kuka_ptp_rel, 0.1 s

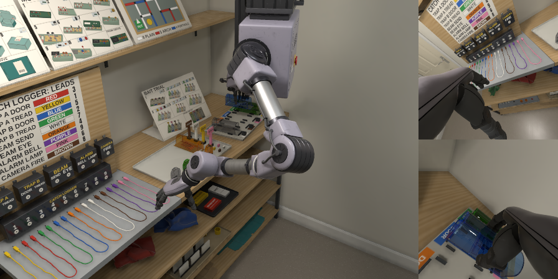R joints -12 48 69 13 -66 101, 267 -738 134, -1 0 -100, -19 -98 0, 50, tips 15 13 125, 23 77 126, 5 77 125, -13 77 122, -34 75 109. L joints -57 48 129 -5 -36 52, 245 376 204, 0 0 -100, -100 0 0, 96, tips 15 12 123, 26 -105 124, 5 -106 125, -16 -106 122, -40 -102 103. Torso joints 793. Base. Camera -177 1375 1060, 25 -84 -49, -96 -28 -2

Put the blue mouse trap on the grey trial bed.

R: PTP_REL {A1 0.06, A2 0.00, A3 -0.04, A4 0.00, A5 0.00, A6 -0.03}
R: GRIP(34.7)
L: PTP_REL {A1 0.11, A2 -0.13, A3 0.03, A4 0.15, A5 -0.07, A6 -0.25}
SET_base({forward -2.5, left -6.1, turn_left 0.00})
